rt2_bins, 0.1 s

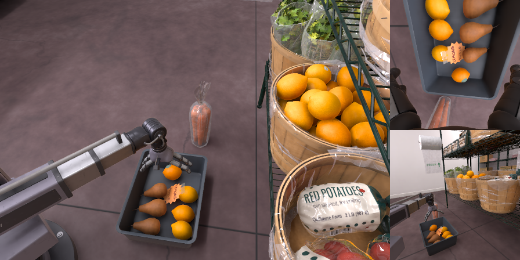R 156 681 239, 9 7 -99, -77 -62 -11, 126, tips 18 -100 127, 18 102 129, -18 101 129, -18 -103 129. Camera 702 302 1203, -48 48 -74, 71 71 0

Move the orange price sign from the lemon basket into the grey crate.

0 128 128 127 128 128 128 0 128 128 128 128 128 128 128 128 128 128 128 128
